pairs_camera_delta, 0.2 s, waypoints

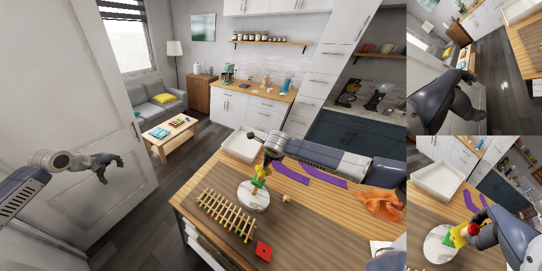R 313 129 662, -1 79 62, 67 -46 59, 22, tips 16 27 124, 24 65 126, 6 64 124, -10 43 56, -22 42 51. L -400 165 599, -3 78 62, -20 60 -77, 74, tips 15 -2 124, 24 -91 125, 7 -91 126, -10 -40 66, -21 -39 60. Base. Head 0 37. Camera 1707, 0 -80 -61

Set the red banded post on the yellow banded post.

R: position x=-1 y=+1 z=+1 rotation rx=-0.1 ry=+16.7 rz=+12.0 grip=-15 thumb thumb_x=+2 thumb_y=+15 thumb_z=-4 index index_x=-2 index_y=-10 index_z=-3 middle middle_x=+0 middle_y=-4 middle_z=-2 ring ring_x=+0 ring_y=+0 ring_z=+0 little little_x=+0 little_y=+0 little_z=+0 | L: position x=-1 y=+0 z=+1 rotation rx=-0.1 ry=+0.1 rz=-0.1 grip=-1 thumb thumb_x=+0 thumb_y=+0 thumb_z=+0 index index_x=+0 index_y=+0 index_z=+0 middle middle_x=+0 middle_y=+0 middle_z=+0 ring ring_x=+0 ring_y=+0 ring_z=+0 little little_x=+0 little_y=+0 little_z=+0 | base forward=+0 left=+0 turn_left=+0.0 | head pan=+0.1 tilt=+0.0
